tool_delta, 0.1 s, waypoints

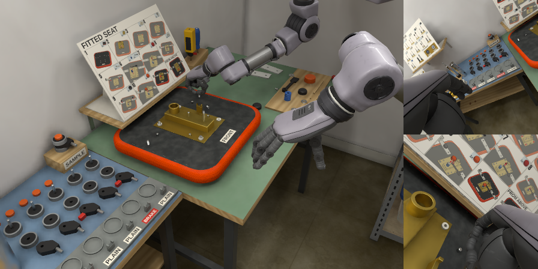R -42 778 1246, 1 99 14, -81 -7 58, 0, tips 15 40 108, 21 51 110, 5 44 73, -11 40 65, -27 38 58. L 155 494 542, -2 100 -8, 97 0 -25, 96, tips 15 12 123, 26 -105 124, 5 -106 125, -16 -106 122, -40 -102 103. Base. Camera 893, -2 62 79, 100 3 0

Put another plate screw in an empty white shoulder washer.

R500499500500499499501t500501499i500499500m500500500r500500499l500500499 L500500500500501500500t500500500i500500500m500500500l500500500 B500500500
